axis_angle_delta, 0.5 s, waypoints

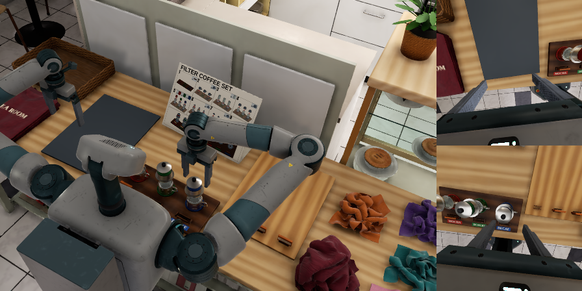R 418 -40 212, 0 1 -100, -5 -100 -1, 76. L 422 543 235, 0 0 -100, 0 -100 0, 128. Base. Camera -389 -498 1381, 62 29 -73, 46 -89 3

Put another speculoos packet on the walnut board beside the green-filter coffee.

right position: 3.0 -19.6 -6.4; rotation: -0.93 0.33 -0.13 0.5
left position: 0.0 0.0 0.0; rotation: 0.99 -0.08 0.09 0.1
base: 0.0 0.0 0.0
